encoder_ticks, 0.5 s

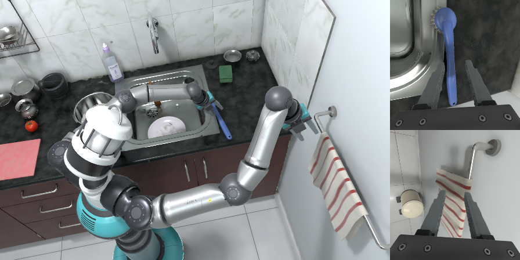R joints 117 52 -73 59 -121 110 -52, 481 -478 541, 36 -36 -86, 61 -60 51, 36. L joints 95 2 -114 48 98 -51 -74, 622 -36 221, 43 -17 -89, 74 -49 46, 40. Torso joints 179. Camera -148 -586 1394, 43 39 -81, 57 -81 -9
3381,2643,1222,2719,671,3296,1461,36,3132,2068,752,2594,3163,1470,1207,40,179

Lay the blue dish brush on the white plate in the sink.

3381,2641,1221,2716,670,3295,1460,36,3068,2036,757,2519,3146,1498,1176,40,179
